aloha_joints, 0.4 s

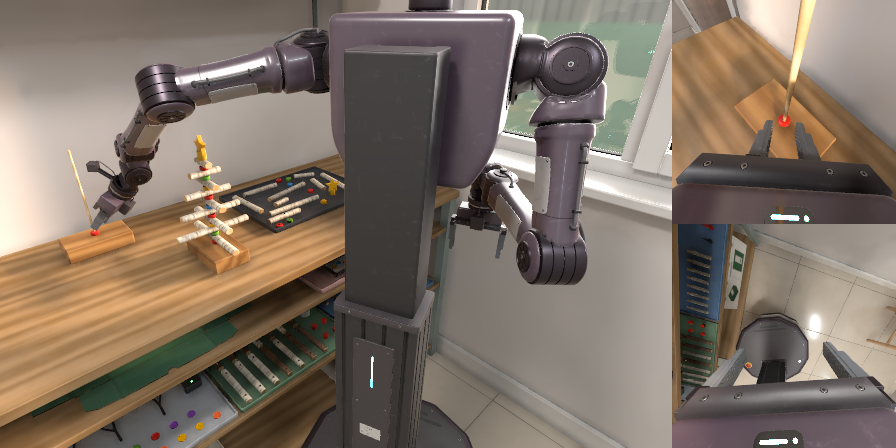R joints -21 8 -22 117 -7 -95 31, 307 -104 23, 0 0 -100, 0 -100 0, 110. L joints 99 134 -130 69 -28 -26 -45, -80 841 84, -24 62 -75, 93 37 0, 31. Torso joints 806. Base. Camera -725 -194 611, 80 39 -47, 43 -90 -1
[1.726, 2.347, -2.266, 1.209, -0.486, -0.456, -0.791, 0.29, -0.364, 0.144, -0.390, 2.045, -0.131, -1.656, 0.544, 1.00, 0.806, 0.000, 0.000, 0.000]

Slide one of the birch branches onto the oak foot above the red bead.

[1.384, 2.416, -2.030, 1.578, -0.611, -0.480, -0.589, 0.29, -0.363, 0.144, -0.391, 2.041, -0.131, -1.653, 0.546, 1.00, 0.807, 0.000, 0.000, 0.000]
